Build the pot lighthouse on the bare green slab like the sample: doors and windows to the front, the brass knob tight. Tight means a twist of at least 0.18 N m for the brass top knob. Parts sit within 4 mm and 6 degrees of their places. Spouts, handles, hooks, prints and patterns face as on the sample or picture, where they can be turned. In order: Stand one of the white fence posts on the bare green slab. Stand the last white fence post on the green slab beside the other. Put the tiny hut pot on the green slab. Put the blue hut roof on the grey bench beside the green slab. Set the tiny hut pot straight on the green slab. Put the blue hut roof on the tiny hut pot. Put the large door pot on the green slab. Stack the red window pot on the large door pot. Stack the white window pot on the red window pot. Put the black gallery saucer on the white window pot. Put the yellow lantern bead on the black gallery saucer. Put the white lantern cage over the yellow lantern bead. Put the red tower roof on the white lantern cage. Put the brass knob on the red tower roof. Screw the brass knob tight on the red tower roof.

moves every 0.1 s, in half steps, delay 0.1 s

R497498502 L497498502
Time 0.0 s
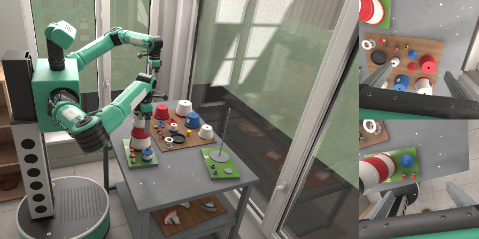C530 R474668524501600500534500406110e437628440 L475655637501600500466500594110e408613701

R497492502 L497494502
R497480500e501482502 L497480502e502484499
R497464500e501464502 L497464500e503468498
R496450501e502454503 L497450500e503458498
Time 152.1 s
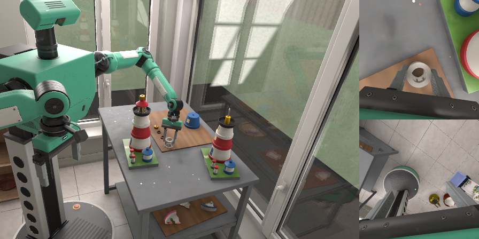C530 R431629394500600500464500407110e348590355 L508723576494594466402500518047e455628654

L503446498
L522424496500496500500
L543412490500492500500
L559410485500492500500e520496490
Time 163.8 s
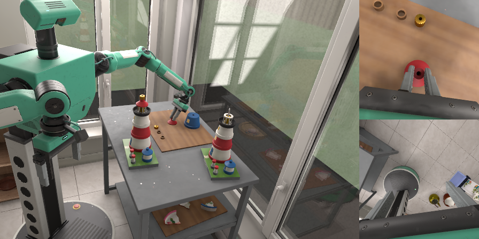C530 R431629394500600500464500407110e348590355 L510724644459587472443500582021e453627655

L499472498
L501448494500498500500
L513432480500488500500
L525430461500478500500
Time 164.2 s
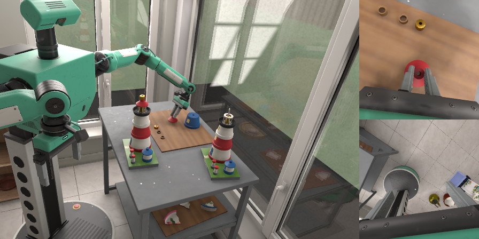C530 R431629395500600500464500407110e348590355 L512716642460587471440499580021e451623657

L539430445500470500500
L545434436500464500500
L548434434500462500500
L549434433499462498500
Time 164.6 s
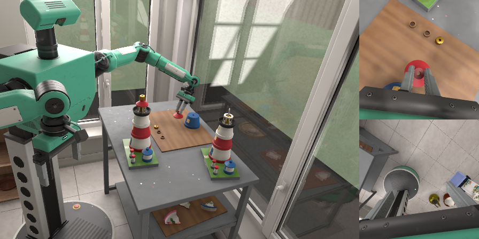C530 R432629394500600500464500407110e348590355 L521701629468587462422499563021e451621657

L549434433497462500500
L549434435498462501500
L549436435500462500500
L551436434499462498500
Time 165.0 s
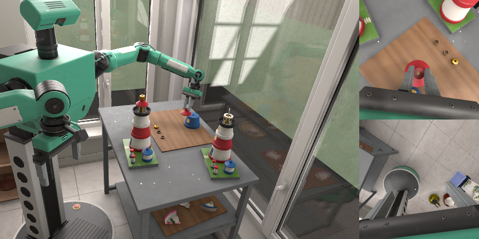C530 R431629394500600500464500407110e348590355 L532688616480587454408499539021e453621656

L551434434499460498500
L550434437500460500500e518500491
L550436437500462500500
L550434437500462500500
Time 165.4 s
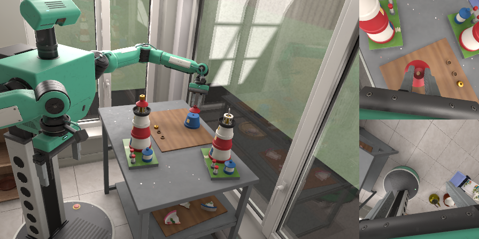C530 R431629394500600500464500407110e348590355 L544674602494587450401499511021e457622654

L547436437500462500500
L549436435499462498500
L550434437499462498500
L550434440500462500500
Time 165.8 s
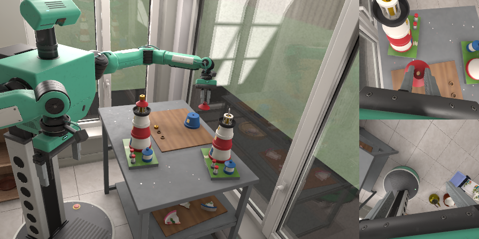C530 R431629394500600500464500407110e348590355 L555661589508587451401499483021e464624649

L550434440500460500500
L550436440500460500500
L547438439499464498500
L542442446500466497500
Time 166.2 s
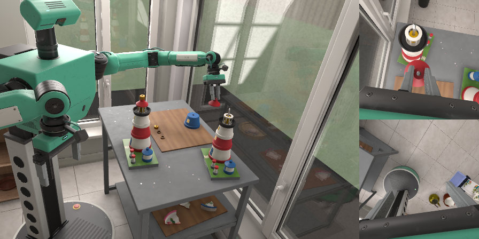C530 R431629394500600500464500407110e348590355 L566648576521586455410499456021e474624642

L533454458502472499500
L523466470500480500500
L511480484
hold
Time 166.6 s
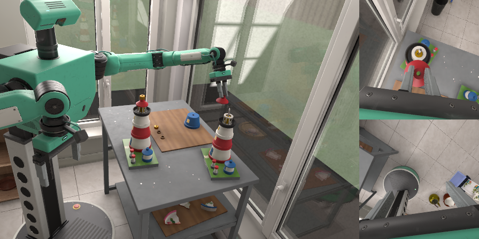C530 R431629394500600500464500407110e348591355 L572640569528587459418499443021e480624636

hold
hold
hold
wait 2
L497500502
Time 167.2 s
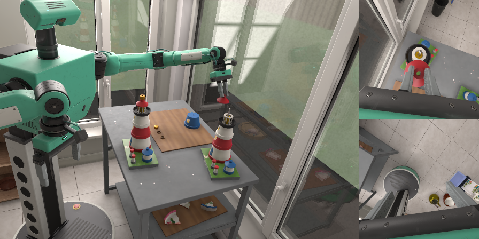C530 R431629394500600500464500407110e348591355 L572640569528587458418499443021e480624636

hold
hold
L497496500
hold
L504498489
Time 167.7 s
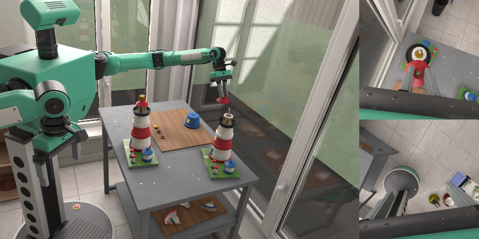C530 R431629394500600500464500407110e348591355 L572641569528586458418499443021e479624636

L517498472
L527500457
L533500448
L529504453
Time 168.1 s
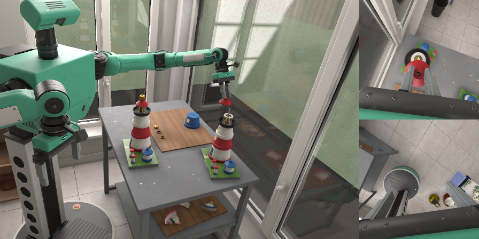C530 R431629394500600500464500407110e348591355 L576641563528587458418499443021e486624629

L519506468500500497500
L508510487
L498512497
L496518501
